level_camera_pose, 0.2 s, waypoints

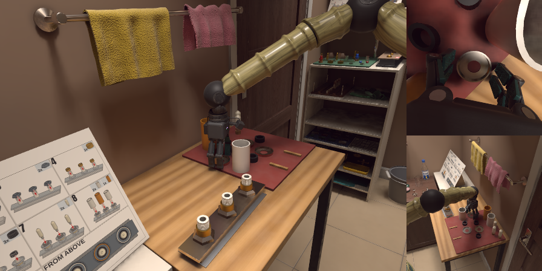R 31 459 822, 0 100 0, -35 1 -94, 83. Camera 1315, -2 41 91, 100 6 0
R508615456500600500465501406083

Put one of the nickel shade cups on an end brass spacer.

R508615455500600500465501406055
